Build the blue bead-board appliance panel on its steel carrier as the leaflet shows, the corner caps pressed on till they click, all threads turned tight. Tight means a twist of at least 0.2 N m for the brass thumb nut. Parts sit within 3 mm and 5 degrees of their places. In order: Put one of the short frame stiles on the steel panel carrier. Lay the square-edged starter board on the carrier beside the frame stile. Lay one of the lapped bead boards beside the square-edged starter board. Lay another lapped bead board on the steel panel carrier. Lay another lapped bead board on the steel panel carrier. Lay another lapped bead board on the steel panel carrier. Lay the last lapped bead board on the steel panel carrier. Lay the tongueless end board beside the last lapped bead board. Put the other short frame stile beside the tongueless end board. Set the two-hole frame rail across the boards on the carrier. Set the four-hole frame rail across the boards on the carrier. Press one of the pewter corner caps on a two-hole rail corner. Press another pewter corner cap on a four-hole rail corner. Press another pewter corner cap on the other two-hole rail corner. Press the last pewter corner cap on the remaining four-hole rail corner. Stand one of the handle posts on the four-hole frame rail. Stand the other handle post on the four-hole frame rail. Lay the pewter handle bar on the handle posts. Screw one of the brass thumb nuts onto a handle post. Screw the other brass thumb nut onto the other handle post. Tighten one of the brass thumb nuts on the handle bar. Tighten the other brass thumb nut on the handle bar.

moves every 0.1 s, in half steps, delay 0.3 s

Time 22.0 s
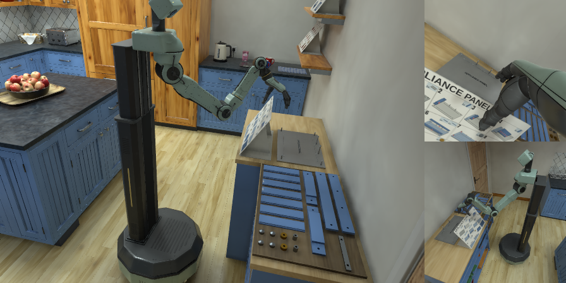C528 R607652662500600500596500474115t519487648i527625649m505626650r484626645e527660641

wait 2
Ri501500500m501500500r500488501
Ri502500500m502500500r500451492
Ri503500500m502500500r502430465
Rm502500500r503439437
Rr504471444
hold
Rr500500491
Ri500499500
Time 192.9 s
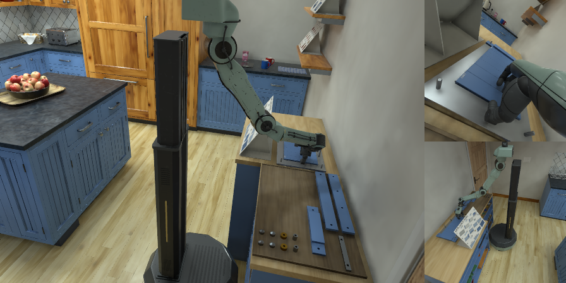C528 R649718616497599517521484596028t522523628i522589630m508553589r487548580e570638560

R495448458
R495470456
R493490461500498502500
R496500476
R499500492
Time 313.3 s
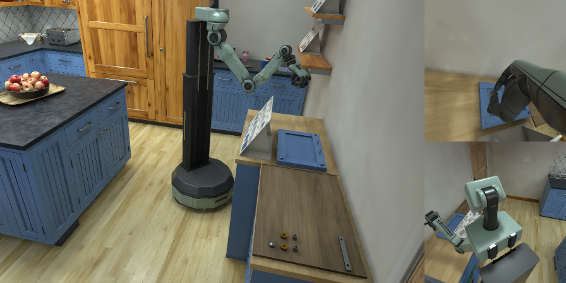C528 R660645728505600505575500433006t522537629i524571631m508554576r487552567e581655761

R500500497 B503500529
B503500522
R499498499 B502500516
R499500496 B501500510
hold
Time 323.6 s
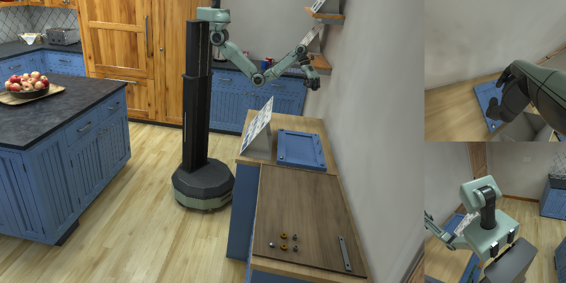C528 R673645715504600508543506410018t522531629i523582630m508553589r487548580e593644757

R498498499 B493500450
R498498499 B493500445
B493500442
R498500499 B492500439
B491500436
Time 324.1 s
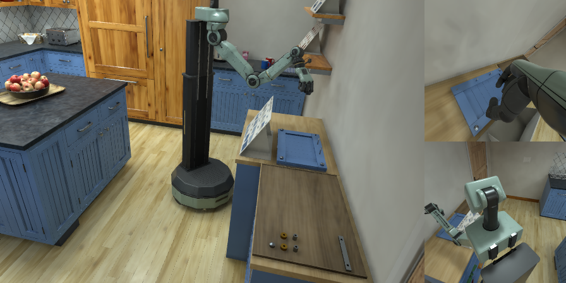C528 R657645693505600508529506404018t522531629i523582630m508553589r487548580e585644748

B491501434
B491501433
R498500499 B491501433
B491501432
B491501433
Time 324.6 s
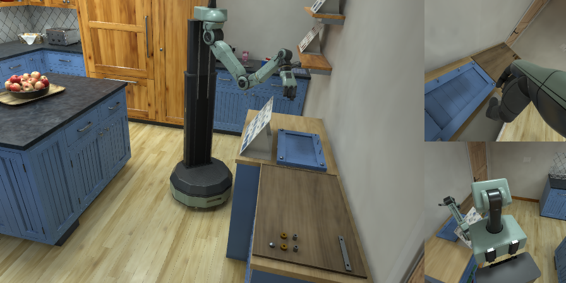C528 R620645661507600506503506400018t522531629i523582630m508553589r487548580e563644731

B491501434
B491501436
B492500439
B492500441
R502500500 B493500444
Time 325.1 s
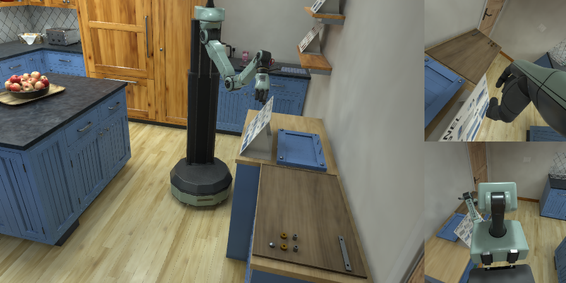C528 R581645641508600505479506402018t522531629i523582630m508553589r487548580e544644724

B493500448
B494500453
B495500458
B495500464
R502500500 B496500470
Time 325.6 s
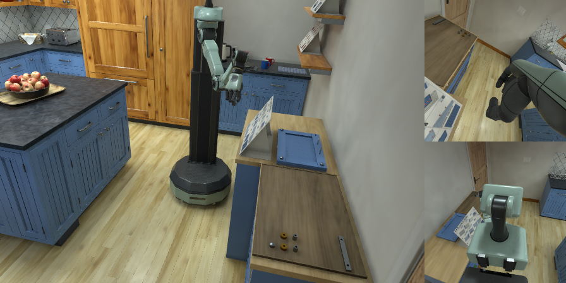C528 R538645631509600502457506410018t522531629i523582630m508553589r487548580e520644720

B497500476
B497500482
R504500499 B498500488
hold
B502500499
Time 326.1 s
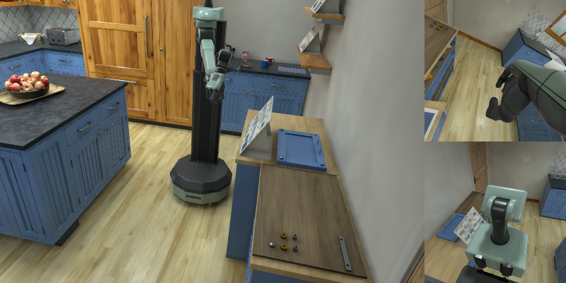C528 R517645630509600501447506416018t522531629i523582630m508553589r487548580e511644720

B506500500
B511500501
B516500501
B521500501
R499502498 B526500502
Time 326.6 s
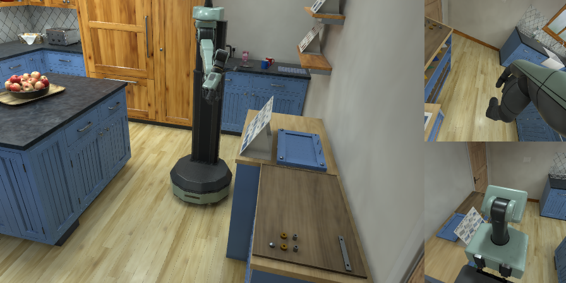C528 R513645629509600501445506417018t522531629i523582630m508553589r487548580e509644719

B531500502
B535500502
B539500501
B544500501
B547500501
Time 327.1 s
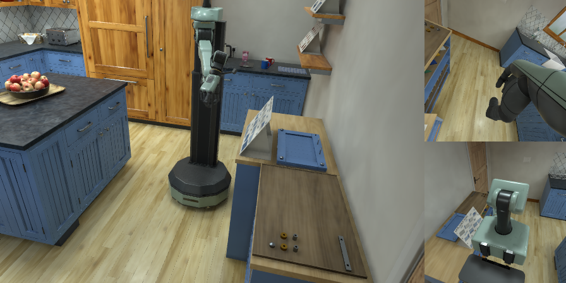C528 R511645617509600501445506417018t522531629i523582630m508553589r487548580e507644707

B550500501
B554500501
B557500502
B558500502
B560500502
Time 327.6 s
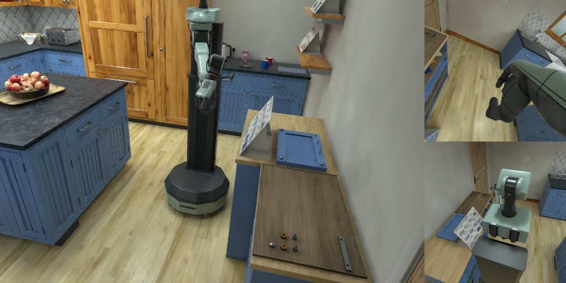C528 R506645593509600501445506417018t522531629i523582630m508553589r487548580e501644683

B563500501
B564500501
B564500502
B565500502
B566500501
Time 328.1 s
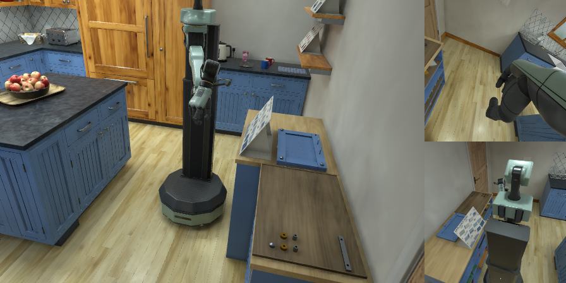C528 R499645561509600501446506416018t522531629i523582630m508553589r487548580e494644651

B565500501
B564501502
B563501502
B561500499
B560500499
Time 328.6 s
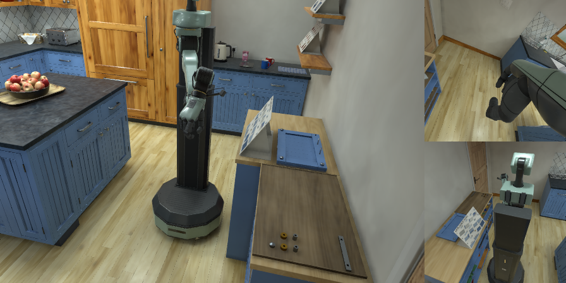C528 R492645526509600501446506416018t522531629i523582630m508553589r487548580e487644616

B558500501
B555500501
B552500501
B549500502
B545500501
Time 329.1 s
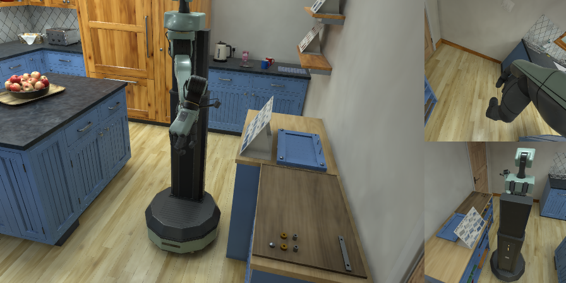C528 R486645493509600501447506416018t522531629i523582630m508553589r487548580e480644583

B542500501
B538500501
B533500501
B528500500
B524500500
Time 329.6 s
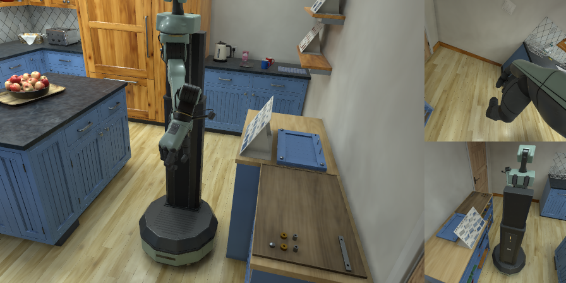C528 R481645467509600501447506415018t522531629i523582630m508553589r487548580e475644557

B519500501
B514500501
B509500500
hold
hold
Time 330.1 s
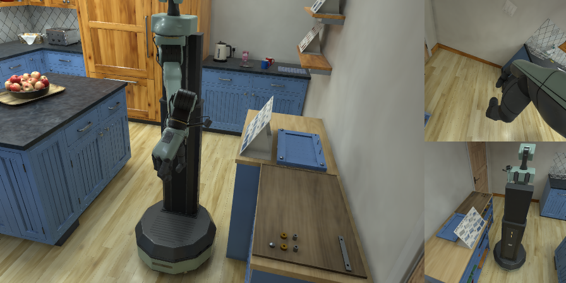C528 R478645452509600501447506415018t522531629i523582630m508553589r487548580e472644542

hold
hold
hold
R527508499500494500500
R556516502500486500500
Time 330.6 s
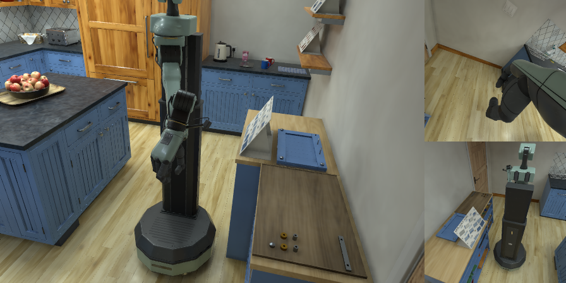C528 R478645450509600501447506415018t522531629i523582630m508553589r487548580e471644540

R580522504498480501500
R596526502498474501500
R602530502498468501500
R601530500498464499500
R599530501498462499500
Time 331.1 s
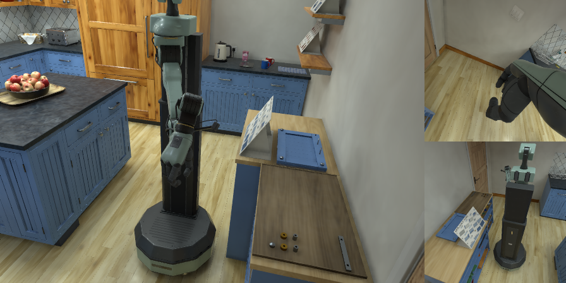C528 R488648450509600502455506411018t522531629i523582630m508553589r487548580e475645542

R596528502498464499500
R594528504498464499500
R594526502495462497500
R593526500495462497500
R596528502498462499500
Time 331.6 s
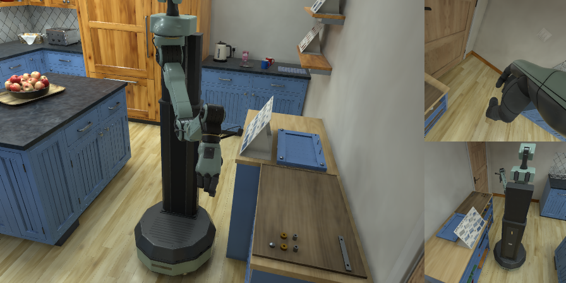C528 R516656450507600503487504401018t522531629i523582630m508553589r487548580e484645545

R598530501498464499500
R602530502497464497500
R604532502497466497500
R601534500495470497500
R596540502498476499500
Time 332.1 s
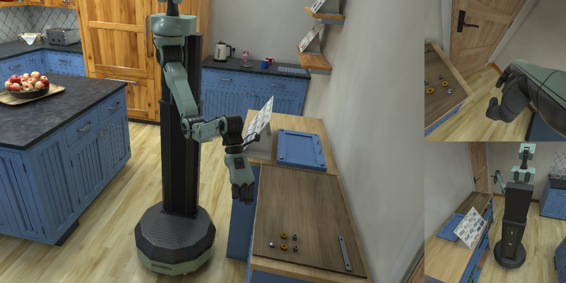C528 R543664451506600504523502403018t522531629i523582630m508553589r487548580e492642546

R585542502498484499500
R560542501
R531542500
R510526499
hold
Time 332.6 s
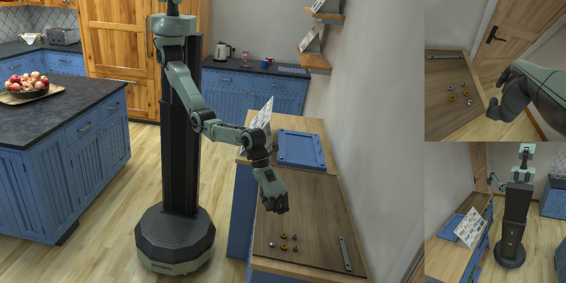C528 R570675451505600504547502412018t522531629i523582630m508553589r487548580e502632544

hold
hold
hold
R500508500e500508500
R500524500e500524500
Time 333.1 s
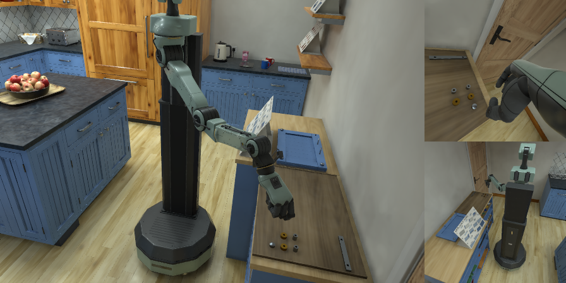C528 R574681451506600504547500412018t522531629i523582630m508553589r487548580e504631545

R500540500e500538500
R499550498e500544500
R499552498e498544501
R500546500e498542501
R500538500e500540500
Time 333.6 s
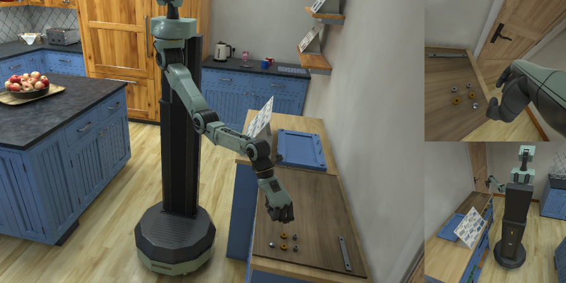C528 R574686451506600503547500412018t522531629i523582630m508553589r487548580e504636545

R500536500e500542500
R500540500e498544501
R500536500e500544500
R500524500e500534500
Re500514500
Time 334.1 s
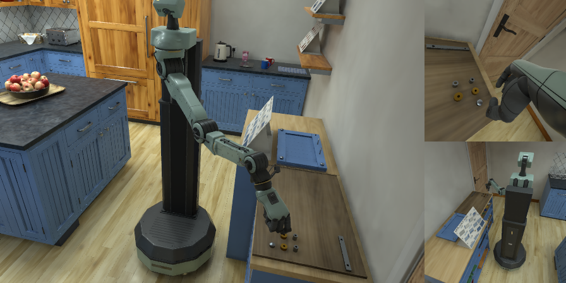C528 R574700451506600503547500412018t522531629i523582630m508553589r487548580e504650545

hold
hold
hold
hold
R501522504
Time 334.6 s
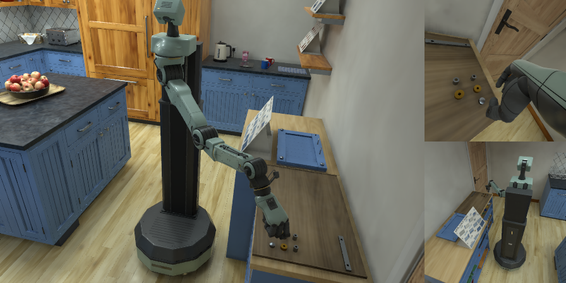C528 R574704451506600503547500412018t522531629i523582630m508553589r487548580e504654545

R504542507
R506556507500498500500
R505558503
R502556501
R501548502
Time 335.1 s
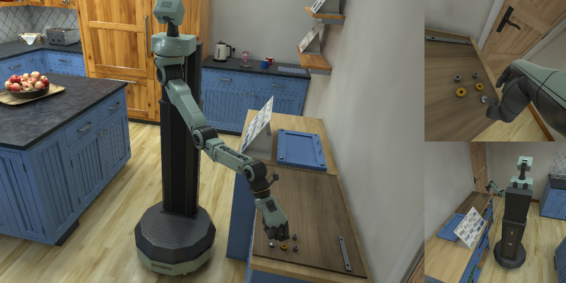C528 R574708452506600504547500412018t522531629i523582630m508553589r487548580e504655545

R501536502
R500526500
R500514500
hold
hold
